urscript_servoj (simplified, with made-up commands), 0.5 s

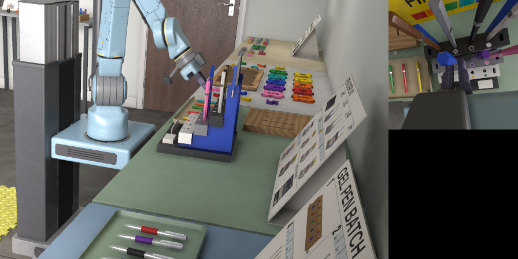R joints 66 2 25 123 44 39 -95, 446 -216 172, 68 3 -73, 5 -100 0, 8. Torso joints 331. Base. Camera 667 -1573 494, -17 93 -31, 97 21 9
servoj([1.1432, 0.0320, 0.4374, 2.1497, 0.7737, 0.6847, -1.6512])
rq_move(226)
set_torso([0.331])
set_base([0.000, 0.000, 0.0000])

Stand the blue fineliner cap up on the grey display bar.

servoj([1.1386, 0.0479, 0.4398, 2.1748, 0.8232, 0.6499, -1.6924])
rq_move(254)
